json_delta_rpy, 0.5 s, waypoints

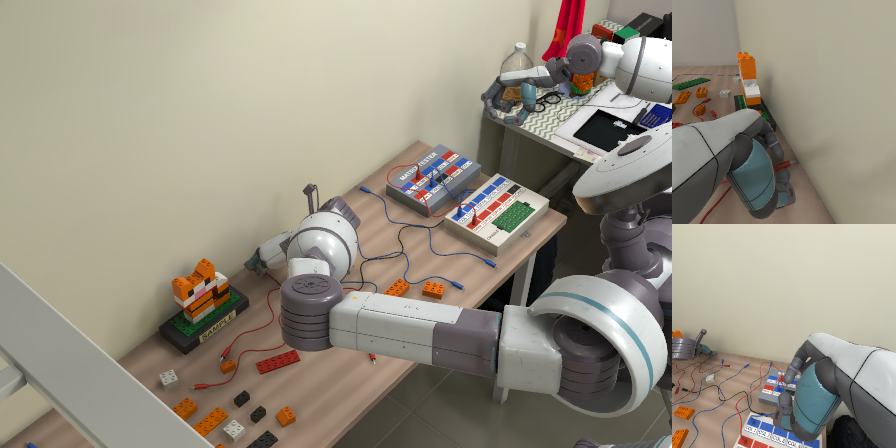R 637 -399 272, 0 57 -82, 100 1 0, 6, tips 24 39 133, 26 77 135, 9 54 92. L 911 160 27, 55 -9 -83, -15 -99 0, 9, tips 24 -37 133, 26 -79 135, 9 -54 92. Camera -244 1157 1560, 50 -54 -68, -74 -67 -1

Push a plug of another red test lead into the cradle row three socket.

{"right": {"position": {"x": 0.1, "y": 0.1, "z": -0.1}, "thumb": {"thumb_x": -0.7, "thumb_y": -0.1, "thumb_z": 0.1}, "index": {"index_x": -0.1, "index_y": -0.1, "index_z": -0.4}, "middle": {"middle_x": 0.0, "middle_y": 0.5, "middle_z": -0.2}}, "left": {"position": {"x": 7.9, "y": 9.6, "z": -19.5}, "thumb": {"thumb_x": 0.1, "thumb_y": 0.1, "thumb_z": -0.1}, "middle": {"middle_x": 0.0, "middle_y": 0.0, "middle_z": 0.1}}}
